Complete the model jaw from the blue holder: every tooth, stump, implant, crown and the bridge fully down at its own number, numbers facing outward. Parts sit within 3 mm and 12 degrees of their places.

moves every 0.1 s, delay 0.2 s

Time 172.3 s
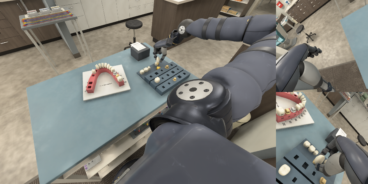C552 R528602394501600500423501564009t515529625i515561626m507545563r490543556l478542551e599532322 L383562247500600500579500438096t515512623i521394624m504394625r487393622l472396602e384549161 E448552

R447499501500494500500
R447500501500494500500
R447500501500494500500
R447500501500494500500
R446499502501495500500
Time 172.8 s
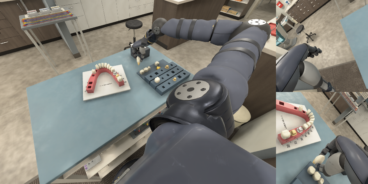C552 R498602395500600499416501555009t515529625i515561626m507545563r490543556l478542551e587542339 L383562247500600500579500438096t515512623i521394624m504394625r487393622l472396602e384549161 E448552

R446499501501495501500
R447500501501494501500
R447500501500494500500
R446500500500494500500
R446500500501494500500e450513512
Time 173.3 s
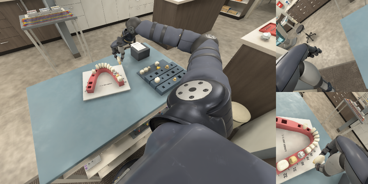C552 R468602395500600499411500545009t515529625i515561626m507545563r490543556l478542551e566559353 L383562247500600500579500438096t515512623i521394624m504394625r487393622l472396602e384549161 E448552

R447500501501494500500
R449500501501495500500
R453504500500495500500
R461509501500496501500
R472515501501497501500
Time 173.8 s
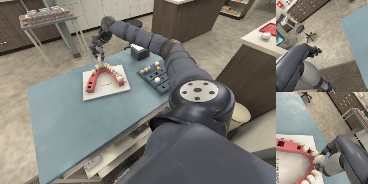C552 R439602396501600499406501535009t515529625i515561626m507545563r490543556l478542551e537567359 L383562247500600500579500438096t515512623i521394624m504394625r487393622l472396602e385549161 E448552

R486519501
R497521500
R501518500
R501514500
R500507500
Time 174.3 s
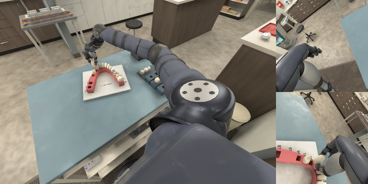C552 R429612396500600500405500531009t515529625i515561626m507545563r490543556l478542551e524571358 L383562247500600500579500438096t515512623i521394624m504394625r487393622l472396602e385549161 E448552

R500502499
hold
hold
Rt501512497i502489496
R500501501t502515496i503485495
R499503502
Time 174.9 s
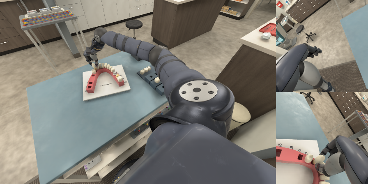C552 R429614396500600500405500531009t515529625i515561626m507545563r490543556l478542551e524573357 L383562247500600500579500438096t515512623i521394624m504394625r487393622l472396602e385549161 E448552

R499504501t502516495i502485495
R500504500
R501505500
R500505500
R500505500
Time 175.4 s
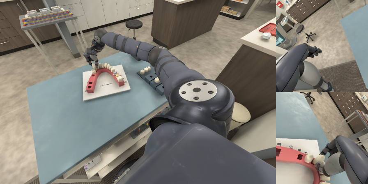C552 R429616396500600500405500531008t516529624i515560626m507545563r490543556l478542551e524574357 L383562247500600500579500438096t515512623i521394624m504394625r487393622l472396602e385549161 E448552

R500505500
R500505500
R500505500
R500505500
R500505500
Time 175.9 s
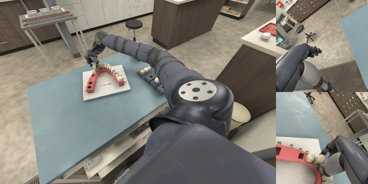C552 R429619397500600500405500531008t516530624i515561626m507545563r490543556l478542551e524575357 L383562247500600500579500438096t515512623i521394624m504394625r487393622l472396602e385549161 E448552

R501504500
R501504500
R500505500
R500505500
hold
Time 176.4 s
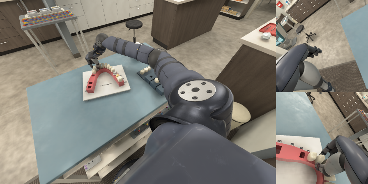C552 R429622397500600500405500531008t516530624i515561626m507545563r490543556l478542551e524576356 L383562247500600500579500438096t515512623i521394624m504394625r487393622l472396602e385549161 E448552

hold
hold
R500502500e501494502
Re502487504
Re502484505
